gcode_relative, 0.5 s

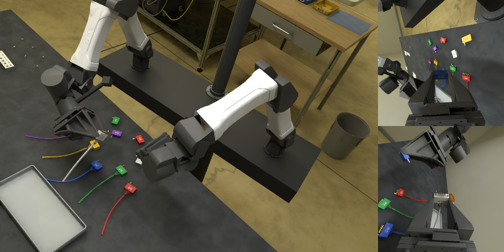R 500 -66 985, 35 92 -17, 64 -10 76, 31. L 395 49 950, -15 -72 -68, 3 68 -73, 31. Camera 922 369 1659, -65 -30 -70, -57 80 19

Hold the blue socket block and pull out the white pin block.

T1 G91 G1 X0.0 Y0.0 Z0.0 A0.0 B0.0 C0.0 S26.3
T2 G91 G1 X-1.4 Y4.7 Z-39.1 A14.6 B-10.7 C-8.9 S26.5
